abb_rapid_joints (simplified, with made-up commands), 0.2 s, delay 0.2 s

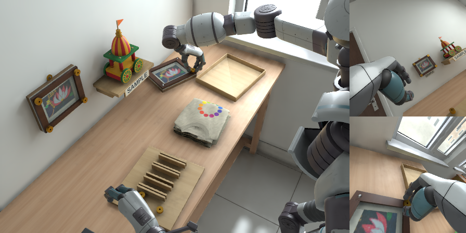R joints 97 35 -95 57 71 -107 155, 797 -425 55, 0 -1 -100, -66 -75 1, 18, tips 22 40 152, 34 78 154, 8 78 154. L joints 122 112 -130 129 -81 -20 150, 534 472 247, 75 -15 -64, -63 13 -77, 24, tips 21 -35 153, 30 -80 155, 6 -80 155. Torso joints 490. Base. Camera 115 820 1112, 38 -60 -71, -85 -53 -1
T_ROB_R: MoveAbsJ [97.1,34.5,-94.6,56.6,70.7,-106.6,154.8], v10, fine, tool0;
T_ROB_R: g_MoveTo 18.1;
T_ROB_R: Set_thumb [21.8,39.7,152.2];
T_ROB_R: Set_index [34.4,78.2,154.3];
T_ROB_R: Set_middle [8.3,78.1,154.4];
T_ROB_L: MoveAbsJ [122.1,112.4,-129.6,128.8,-81.3,-20.0,150.4], v10, fine, tool0;
T_ROB_L: g_MoveTo 24.5;
T_ROB_L: Set_thumb [21.4,-35.3,153.3];
T_ROB_L: Set_index [30.2,-79.9,154.5];
T_ROB_L: Set_middle [6.2,-80.4,154.7];
Set_torso [490.1];
Set_base [0.0,0.0,0.0];

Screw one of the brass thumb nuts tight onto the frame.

T_ROB_R: MoveAbsJ [100.2,42.3,-101.3,74.7,58.8,-95.1,134.2], v400, fine, tool0;
T_ROB_R: g_MoveTo 37.1;
T_ROB_R: Set_thumb [21.8,31.1,152.8];
T_ROB_R: Set_index [33.3,86.7,154.3];
T_ROB_R: Set_middle [9.3,88.9,154.3];
T_ROB_L: MoveAbsJ [122.1,112.5,-129.4,129.0,-81.2,-19.9,150.3], v10, fine, tool0;
T_ROB_L: g_MoveTo 24.3;
T_ROB_L: Set_thumb [21.3,-34.9,153.3];
T_ROB_L: Set_middle [6.2,-80.5,154.8];
